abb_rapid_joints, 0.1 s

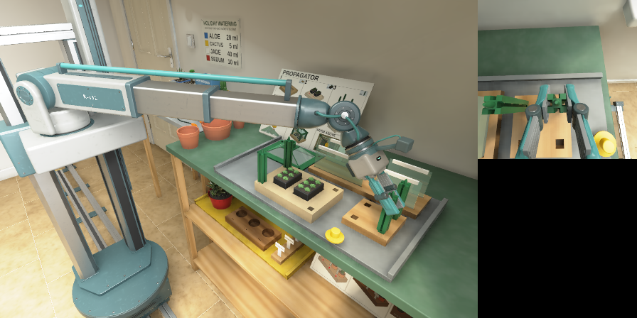R joints -32 87 191 195 -26 -53 -139, 916 453 938, 67 1 -75, 1 -100 0, 19. Torso joints 656. Base. Camera 1058 -111 1343, -67 56 -49, 66 75 -4
MoveAbsJ [-32.3,87.4,191.1,194.7,-25.9,-53.0,-138.9], vmax, fine, tool0;
g_MoveTo 18.7;
Set_torso [656.5];
Set_base [0.0,0.0,0.0];

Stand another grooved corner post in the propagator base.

MoveAbsJ [-32.3,89.1,187.7,191.3,-25.3,-54.6,-139.8], vmax, fine, tool0;
g_MoveTo 0.0;
Set_base [-0.1,0.0,0.0];
